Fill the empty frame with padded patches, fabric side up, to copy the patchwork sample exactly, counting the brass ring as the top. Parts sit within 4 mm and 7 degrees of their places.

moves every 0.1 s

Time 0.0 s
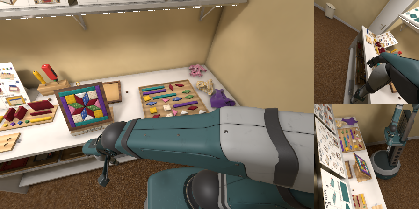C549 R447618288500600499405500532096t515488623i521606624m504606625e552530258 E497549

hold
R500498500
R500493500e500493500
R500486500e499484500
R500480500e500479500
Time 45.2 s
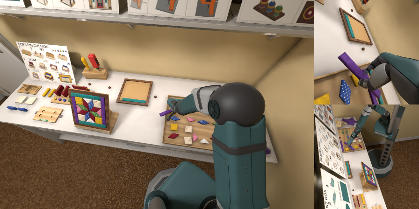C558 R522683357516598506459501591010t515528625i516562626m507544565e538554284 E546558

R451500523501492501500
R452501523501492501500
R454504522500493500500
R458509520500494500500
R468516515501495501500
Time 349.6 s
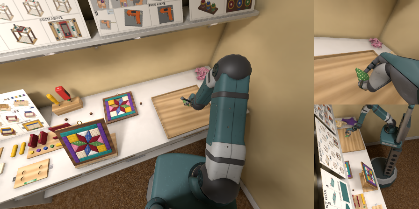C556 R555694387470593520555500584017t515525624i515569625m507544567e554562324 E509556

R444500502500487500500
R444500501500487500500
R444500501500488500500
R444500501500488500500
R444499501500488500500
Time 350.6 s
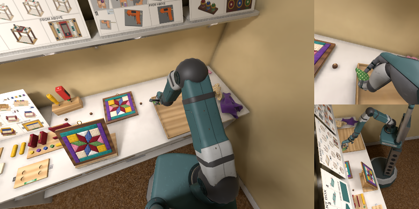C556 R493694389467594503511500599017t515525624i515569625m507544567e524565323 E509556

R445500500500489500500
R445500500500489500500
R445500500500490500500
R445499500500490500500
R445499500500491500500
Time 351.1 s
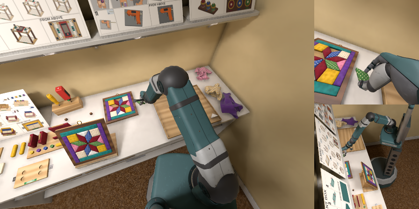C556 R464694389468595497491500600017t515525624i515569625m507544567e511570321 E509556

R445499501500491500500
R446500500500491500500
R446499500501492500500
R446499500501492500500
R448500500500492500500
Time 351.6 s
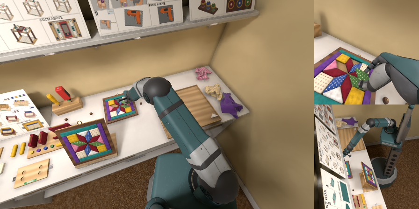C556 R435694390470595492475500597017t515525624i515569625m507544567e498580319 E509556

R451502500500493500500
R457504500501494500500
R463507500501495500500
R471510500500497501500
R479514500500498501500
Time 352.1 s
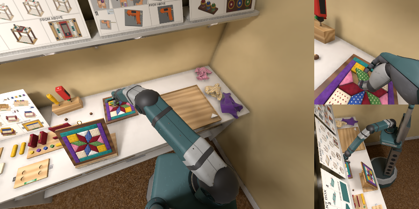C556 R414698390472595489466501594017t515525624i515569625m507544567e490594317 E509556

R488515500
R495513500
R498508500
R500504500
hold
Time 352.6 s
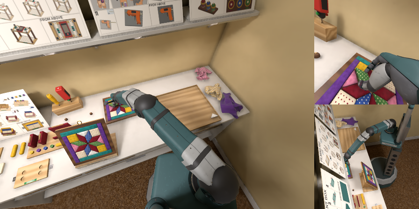C556 R412703390471595489466500594017t515525624i515569625m507544567e488601318 E509556

hold
hold
R500501500501499500500
R501502500
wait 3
Rt500502500i501498500
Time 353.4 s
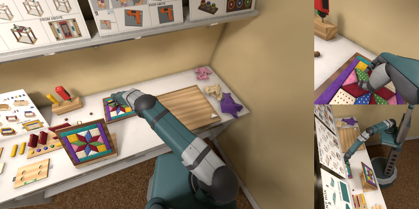C556 R412703390471595490465499594017t515525624i515569625m507544567e488601318 E509556

Rt500501500i500499500
Rt500498500i500502500
Rt500497500i500503500
Rt500497500i500503500
Rm500500501
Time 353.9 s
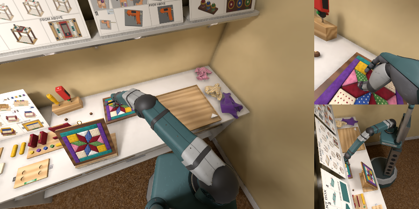C556 R412703390471595490465499594021t515523624i515572625m507544567e488601318 E509556

Rt500498500m500500504
Rm500500505
Rm500500505
hold
hold
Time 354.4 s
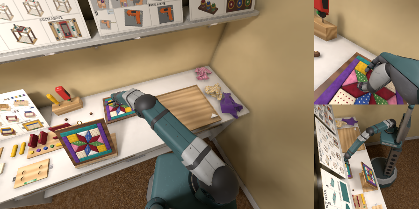C556 R412703390471595490465499594023t515520624i515574625m507543573e488601318 E509556

R502493499t500502500i500498500
R506486499500500499500t501505499i501495499m500500498
R514482498500500498500t500502500i500498500m500500501
R524483497500500497500t500505499i500496499m500500499
R535486496501500497500t500500501i500499500m500500501
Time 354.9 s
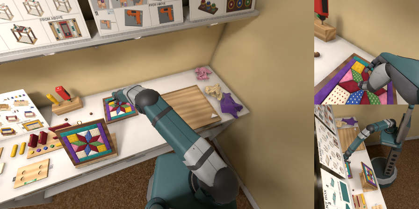C556 R418697389473596490465500594018t515524624i515570625m507543573e491591317 E509556

R543491495502500496500t500503500i500496500m500500498
R549496494501499495500t500498501i500502501m500500501
R552498494501500494500t500498500
R553499494501500495500
R554500494502500495500
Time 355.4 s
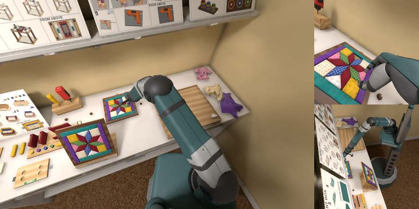C556 R445694386481598493465500594019t515523624i515571626m507543574e501575318 E509556

R554500494502500494500
R553500495501501494500
R553500495501501495500
R554500495502501495500
R555500494501501494500
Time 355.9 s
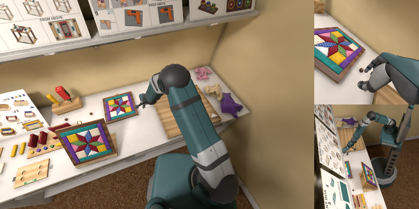C556 R474694382490600498466499594019t515523624i515571626m507543574e512566319 E509556

R554501494501502494500
R554500495501502495500
R554500495501503495500
R554500495501503495500
R555500495502503495500
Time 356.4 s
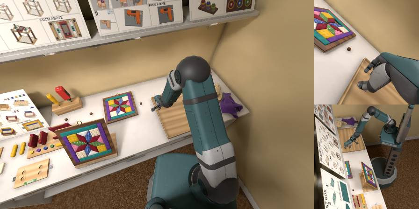C556 R503694379500600500471500596019t515523624i515571626m507543574e525560320 E509556

R555500495502503494500
R555501495501504494500
R555500495501505495500
R555500494501505495500
R555500494501505494500
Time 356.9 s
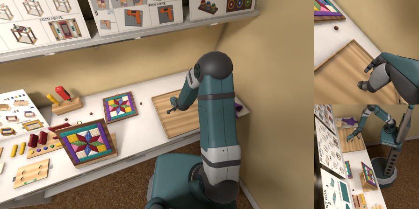C556 R532694376510600503478500598019t515523624i515571626m507543574e539558320 E509556

R555500494501505494500
R556500495501506494500
R556501494500506494500
R555500494500506494500
R556500494501506494500
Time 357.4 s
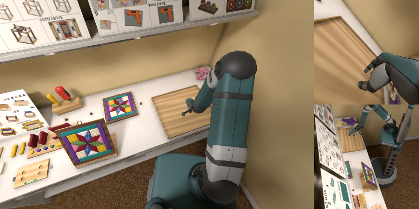C556 R561694372520598502489500599019t515523624i515571626m507543574e554557319 E509556

R555500494501506494500
R555500494500506495500
R555501494500506495500
R554501494500506494500
R550502494500505495500
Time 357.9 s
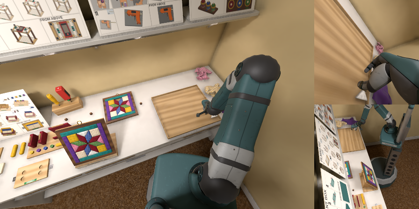C556 R590695369529596500500500600019t515523624i515571626m507543574e569559317 E509556

R544505494500505495500
R537509495500504496500
R530512496500503497500
R521514498500502497500
R512515498
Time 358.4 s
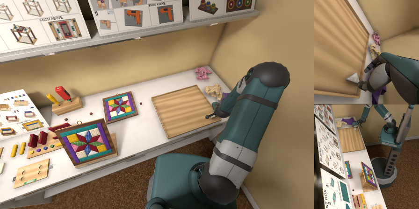C556 R608700367535594498506500600019t515523624i515571626m507543574e579565317 E509556

R505510499
hold
hold
hold
R500506500
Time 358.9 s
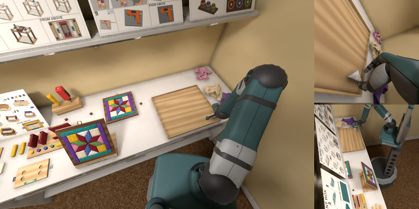C556 R609703367536593498507500600019t515523624i515571626m507543574e580567318 E509556

R499512500
R499514500
R500513500
R500507500
hold
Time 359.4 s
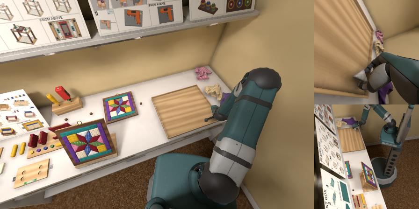C556 R609708367536593498507500600019t515523624i515571626m507543574e582572321 E509556

hold
Rt500505500i500494500
hold
Rt500505500i500494500
R500500500t500504500i500494500
Rt500502500i500496499
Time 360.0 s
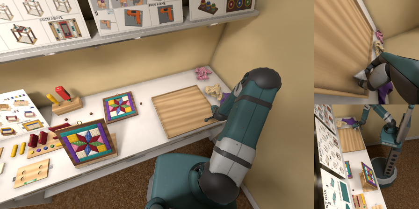C556 R609708367536593498507500600013t515527625i515566626m507543574e582572321 E509556

Rt500503499i500496498m500500497
R500499500
R500494500m500500497
R499487500m500500497
R495483502500499500500
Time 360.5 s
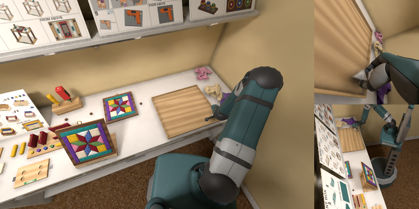C556 R609706367536593498507500600012t515527624i515565625m507544571e581570319 E509556

R491485503500498500500
R492500503500498500500
R496514501
R499517501
R499514501500499499500
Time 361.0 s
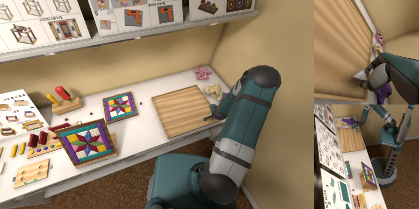C556 R606707368536593499504500600012t515527624i515565625m507544569e579571321 E509556

R499507500500497497500
R499503499500495496500
R499501499500493494500
R498501499500492492500
R498501499501492492500
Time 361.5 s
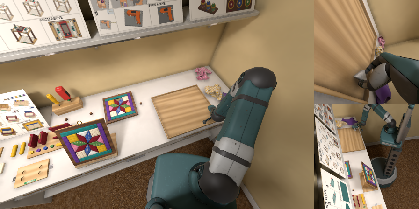C556 R606709368545589503494500600012t515527624i515565625m507544569e580573323 E509556

R498501499501493492500
R499501499501494493500
R500501499501495494500
R500500500
hold
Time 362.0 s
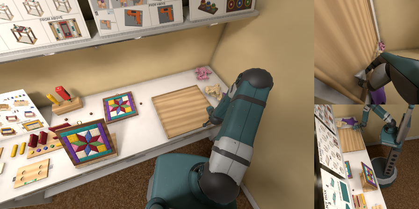C556 R606709368554584509484500599012t515527624i515565625m507544569e579575324 E509556

R500500500
hold
Ri501498500
Rt500501500i500499500
Rt500499500i500501500
Rt500496500i500503500
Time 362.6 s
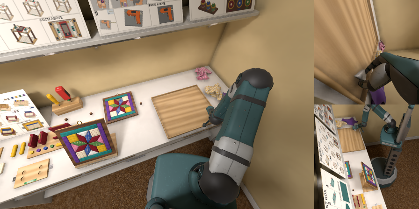C556 R605709368554584509484500599014t515526624i515566625m507544569e579575324 E509556

hold
Rt500498500i500503500m500500501
Rm500500502
hold
Ri500501500m499500502
Rm499500502
Rm500500502
Rm500500502
Rm500500502
R500499500
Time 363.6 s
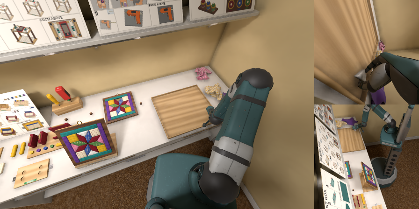C556 R605709368554584509484500599018t515524624i515570625m506543573e579575324 E509556

R500493500
R500487500t501493500i500506500
R500484499499502503500t501488500i500511500
R501485499499505506500
R502489498499508508500t500494500
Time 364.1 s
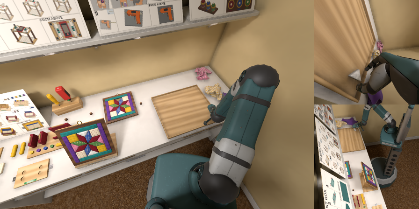C556 R605702367550586506488500599033t515514624i515580625m506543574e578569320 E509556

R502494498499510510500
R502496498500512512500
R502497497500513512500
R502498497500513512500
R503498497501514511500
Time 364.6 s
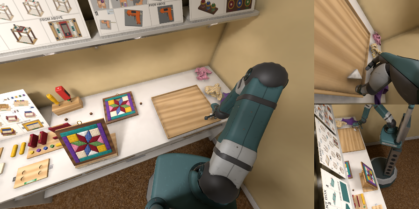C556 R606701366531595497510500600036t515512624i515581625m506543574e579565317 E509556

R503499497502514511500
R502499497502514511500
R502499496503514510500
R502499496503515510500
R502500496504515510500
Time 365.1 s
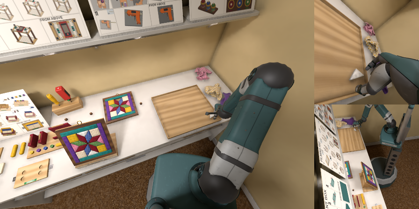C556 R606700364511599496537500593036t515512624i515581625m506543574e580563315 E509556

R503500496504515509500
R502500496505515508500
R502500496505515508500
R502501495505514508500
R501502495506514507500
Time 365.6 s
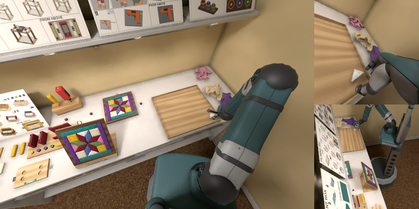C556 R606700362494600505561500579036t515512624i515581625m506543574e582563314 E509556

R501502495506513507500
R501501496505512506500
R501502496505510505500
R501503496505508504500
R501503497504506503500
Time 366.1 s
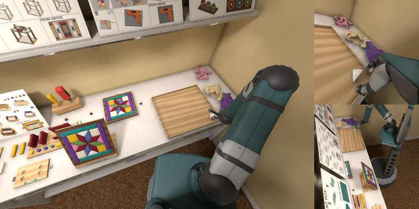C556 R606701360486597517576500565036t515512624i515581625m506543574e584565314 E509556

R501503498503505502500
R500503499
hold
R500500500500500500500
hold
R500501500
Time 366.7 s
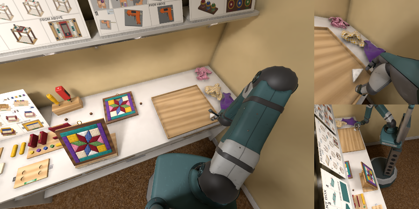C556 R606702360484597521579500561036t515512624i515581625m506543574e585566315 E509556

R500506500
R500512500
R500514500
R500512501
R498507505500499500500
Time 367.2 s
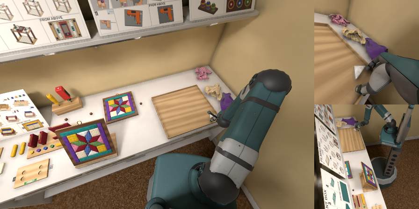C556 R606708360484597520579500561036t515512624i515581625m506543574e586571317 E509556

R496502510500498500500
R493500515500497500500
R489500517500496500500
R486499516500495500500
R482499513500495500500
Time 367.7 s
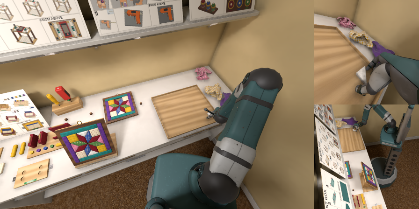C556 R601708368483597519574500567036t515512624i515581625m506543574e582572320 E509556

R480499510500495500500
R479500507500495500500
R479500502500496500500
R479500499500496500500
R483500497
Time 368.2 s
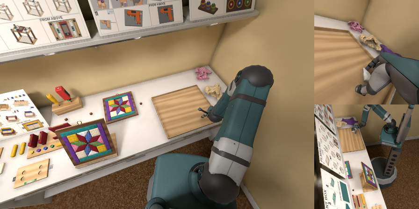C556 R590708370481597517569500573036t515512624i515581625m506543574e577572323 E509556

R488500497500498500500
R494500498
hold
R499500500
hold
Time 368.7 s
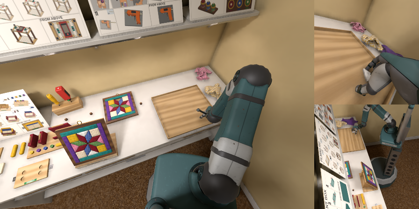C556 R588708369481597517568500574036t515512624i515581625m506543574e575571323 E509556

hold
hold
R500493500
R501486500t500506500i500495500
R504482499501502500500
